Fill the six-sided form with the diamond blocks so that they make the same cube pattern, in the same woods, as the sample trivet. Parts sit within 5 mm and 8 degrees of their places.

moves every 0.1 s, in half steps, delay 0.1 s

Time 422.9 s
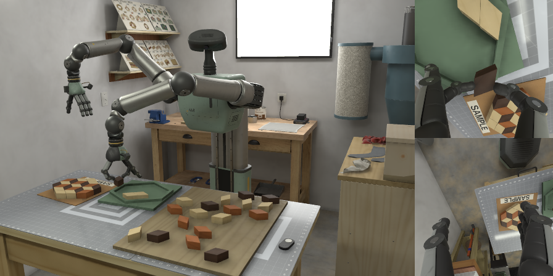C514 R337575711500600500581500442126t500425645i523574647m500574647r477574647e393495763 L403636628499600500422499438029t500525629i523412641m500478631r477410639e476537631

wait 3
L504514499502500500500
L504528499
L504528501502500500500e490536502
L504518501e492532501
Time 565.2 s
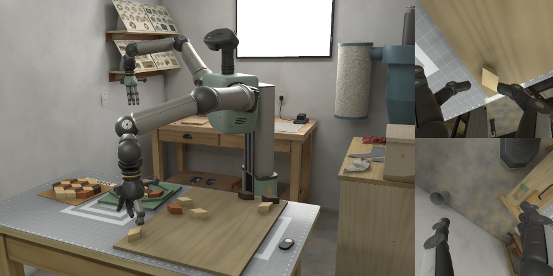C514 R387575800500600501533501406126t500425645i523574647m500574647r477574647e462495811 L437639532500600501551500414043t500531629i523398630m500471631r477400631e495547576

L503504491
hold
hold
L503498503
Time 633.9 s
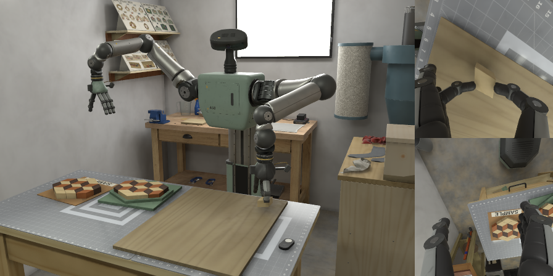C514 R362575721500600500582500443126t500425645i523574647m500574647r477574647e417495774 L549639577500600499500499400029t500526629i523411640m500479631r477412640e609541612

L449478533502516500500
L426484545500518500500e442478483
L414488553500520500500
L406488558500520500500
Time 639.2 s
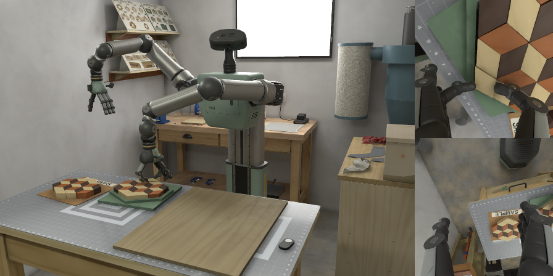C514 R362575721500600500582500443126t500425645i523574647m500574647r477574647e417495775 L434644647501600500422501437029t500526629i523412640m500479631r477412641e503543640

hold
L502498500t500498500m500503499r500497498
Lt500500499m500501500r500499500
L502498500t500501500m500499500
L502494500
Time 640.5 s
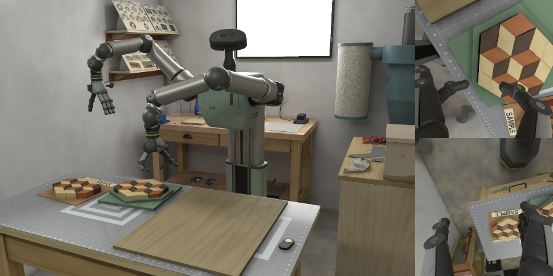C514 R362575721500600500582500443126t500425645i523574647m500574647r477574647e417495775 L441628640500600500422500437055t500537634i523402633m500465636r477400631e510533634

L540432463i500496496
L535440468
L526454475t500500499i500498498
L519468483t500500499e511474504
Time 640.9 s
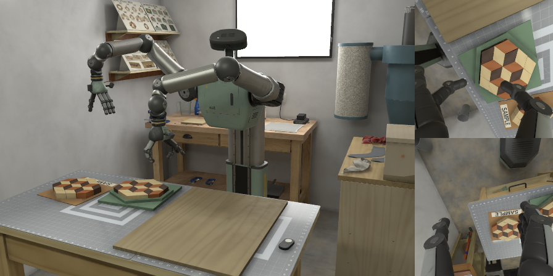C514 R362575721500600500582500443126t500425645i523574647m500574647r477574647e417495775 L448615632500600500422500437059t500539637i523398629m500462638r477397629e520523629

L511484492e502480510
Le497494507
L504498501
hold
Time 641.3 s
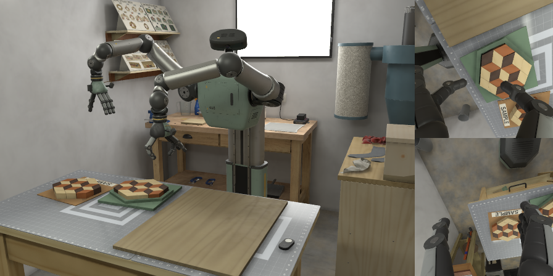C514 R362575721500600500582500443126t500425645i523574647m500574647r477574647e417495775 L450612630501600500422501437059t500539636i523398629m500462638r477397629e522519630

hold
hold
hold
hold
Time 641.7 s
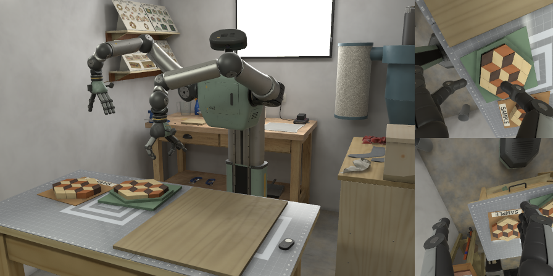C514 R362575721500600500582500443126t500425645i523574647m500574647r477574647e417495775 L450612630501600500422501437059t500539636i523398629m500462638r477397629e522519630

hold
hold
hold
hold
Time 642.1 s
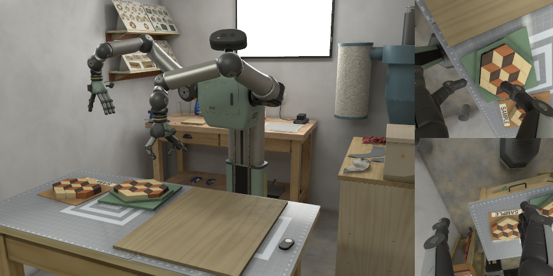C514 R362575721500600500582500443126t500425645i523574647m500574647r477574647e417495775 L450612630501600500422501437059t500539636i523398629m500462638r477397629e522519630

done
